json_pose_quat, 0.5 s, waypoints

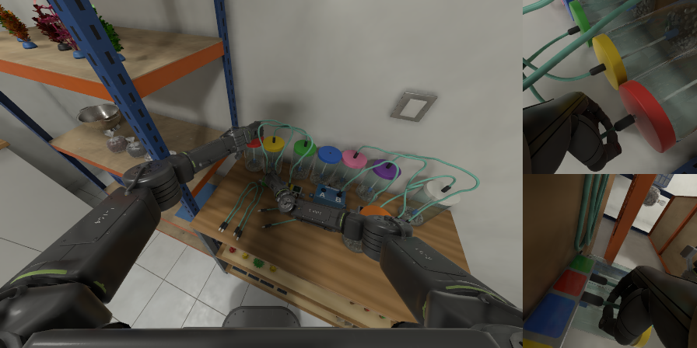R 653 -63 72, 91 -29 -30, 36 91 21, 0, tips 15 32 90, 16 46 92, 6 38 53, -8 36 47, -18 35 42. L 790 38 219, 90 25 -36, -25 97 4, 0, tips 16 -32 90, 16 -45 92, 5 -38 52, -8 -37 47, -19 -35 43. Base. Head 0 49. Camera 134 0 672, 66 0 -75, 0 -100 0
{"right": {"position": [0.653, -0.063, 0.072], "rotation": [0.589, 0.211, 0.780, -0.026], "gripper": 0.000, "thumb": [0.015, 0.032, 0.090], "index": [0.016, 0.046, 0.092], "middle": [0.006, 0.038, 0.053], "ring": [-0.008, 0.036, 0.047], "little": [-0.018, 0.035, 0.042]}, "left": {"position": [0.790, 0.038, 0.219], "rotation": [0.561, -0.093, 0.818, 0.087], "gripper": 0.000, "thumb": [0.016, -0.032, 0.090], "index": [0.016, -0.045, 0.092], "middle": [0.005, -0.038, 0.052], "ring": [-0.008, -0.037, 0.047], "little": [-0.019, -0.035, 0.043]}, "base": [0.000, 0.000, 0.000], "head": [-0.001, 0.849]}

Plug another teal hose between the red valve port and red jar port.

{"right": {"position": [0.651, -0.063, 0.074], "thumb": [0.019, 0.054, 0.073], "index": [0.022, 0.022, 0.072], "ring": [-0.008, 0.035, 0.048], "little": [-0.018, 0.035, 0.043]}, "left": {"position": [0.790, 0.040, 0.197], "rotation": [0.560, -0.091, 0.819, 0.090], "thumb": [0.020, -0.058, 0.068], "index": [0.023, -0.018, 0.065], "ring": [-0.009, -0.038, 0.046], "little": [-0.018, -0.036, 0.042]}, "head": [0.001, 0.848]}
